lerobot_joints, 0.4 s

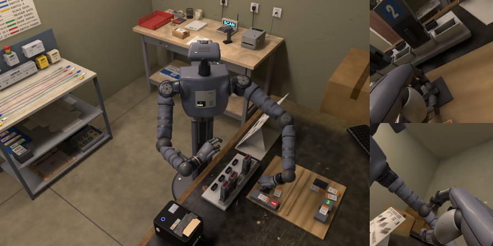R joints 44 8 -27 75 131 -93 -58, 445 25 1180, -58 71 -40, -11 41 90, 47, tips 15 16 125, 24 78 126, 6 78 126, -10 40 66, -21 39 60. L joints 70 42 -100 54 126 -80 -118, 507 313 859, -5 3 -100, 50 87 0, 3, tips 18 -33 107, 18 -58 108, 7 -45 63, -10 -42 56, -22 -42 51. Torso joints 791. Base. Camera 1597 -163 2362, -75 2 -66, 6 100 -4
{"right_j1.pos": 43.5, "right_j2.pos": 8.4, "right_j3.pos": -26.7, "right_j4.pos": 74.7, "right_j5.pos": 131.0, "right_j6.pos": -92.8, "right_j7.pos": -58.3, "right_grip.pos": 49, "right_thumb_x.pos": 15.3, "right_thumb_y.pos": 16.0, "right_thumb_z.pos": 124.6, "right_index_x.pos": 23.5, "right_index_y.pos": 77.6, "right_index_z.pos": 125.8, "right_middle_x.pos": 6.5, "right_middle_y.pos": 77.6, "right_middle_z.pos": 125.7, "right_ring_x.pos": -9.8, "right_ring_y.pos": 40.2, "right_ring_z.pos": 66.2, "right_little_x.pos": -21.0, "right_little_y.pos": 38.7, "right_little_z.pos": 59.8, "left_j1.pos": 69.5, "left_j2.pos": 42.3, "left_j3.pos": -99.7, "left_j4.pos": 54.3, "left_j5.pos": 125.8, "left_j6.pos": -79.6, "left_j7.pos": -117.7, "left_grip.pos": 3, "left_thumb_x.pos": 17.9, "left_thumb_y.pos": -33.2, "left_thumb_z.pos": 106.6, "left_index_x.pos": 18.4, "left_index_y.pos": -57.7, "left_index_z.pos": 108.3, "left_middle_x.pos": 6.7, "left_middle_y.pos": -45.1, "left_middle_z.pos": 62.7, "left_ring_x.pos": -10.1, "left_ring_y.pos": -42.0, "left_ring_z.pos": 56.1, "left_little_x.pos": -21.9, "left_little_y.pos": -41.9, "left_little_z.pos": 51.0, "t1.pos": 790.8, "forward.pos": 0.0, "left.pos": 0.0, "turn_left.pos": 0.0}

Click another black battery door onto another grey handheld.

{"right_j1.pos": 43.5, "right_j2.pos": 8.4, "right_j3.pos": -26.7, "right_j4.pos": 74.9, "right_j5.pos": 130.9, "right_j6.pos": -92.7, "right_j7.pos": -58.2, "right_grip.pos": 49, "right_thumb_x.pos": 15.6, "right_thumb_y.pos": 15.8, "right_thumb_z.pos": 124.6, "right_index_x.pos": 23.5, "right_index_y.pos": 77.8, "right_index_z.pos": 125.9, "right_middle_x.pos": 6.5, "right_middle_y.pos": 77.7, "right_middle_z.pos": 125.7, "right_ring_x.pos": -9.8, "right_ring_y.pos": 40.2, "right_ring_z.pos": 65.7, "right_little_x.pos": -20.8, "right_little_y.pos": 38.7, "right_little_z.pos": 59.8, "left_j1.pos": 70.7, "left_j2.pos": 44.1, "left_j3.pos": -99.2, "left_j4.pos": 57.4, "left_j5.pos": 125.5, "left_j6.pos": -79.0, "left_j7.pos": -115.2, "left_grip.pos": 0, "left_thumb_x.pos": 17.8, "left_thumb_y.pos": -40.2, "left_thumb_z.pos": 103.1, "left_index_x.pos": 19.9, "left_index_y.pos": -49.2, "left_index_z.pos": 103.8, "left_middle_x.pos": 6.7, "left_middle_y.pos": -44.3, "left_middle_z.pos": 63.2, "left_ring_x.pos": -10.2, "left_ring_y.pos": -42.2, "left_ring_z.pos": 56.0, "left_little_x.pos": -21.2, "left_little_y.pos": -41.1, "left_little_z.pos": 51.6, "t1.pos": 790.8, "forward.pos": 0.0, "left.pos": 0.0, "turn_left.pos": 0.0}
